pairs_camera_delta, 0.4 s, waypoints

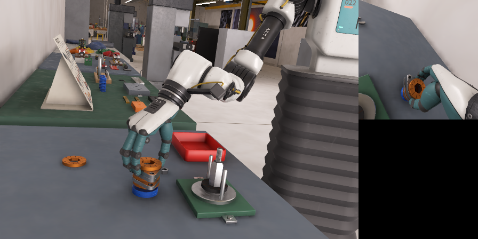R -65 93 696, -12 96 25, -72 9 -68, 51, tips 15 13 124, 24 79 126, 6 79 125, -10 43 56, -22 41 51. Base. Camera 333, 11 -96 -25

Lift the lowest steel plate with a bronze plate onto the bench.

position x=-1 y=+1 z=+2 grip=+5 thumb thumb_x=+0 thumb_y=-4 thumb_z=+0 index index_x=+0 index_y=+3 index_z=+0 middle middle_x=+0 middle_y=+3 middle_z=+0 ring ring_x=+0 ring_y=+0 ring_z=+0 little little_x=+1 little_y=-1 little_z=+1 | base forward=+0 left=+0 turn_left=+0.0
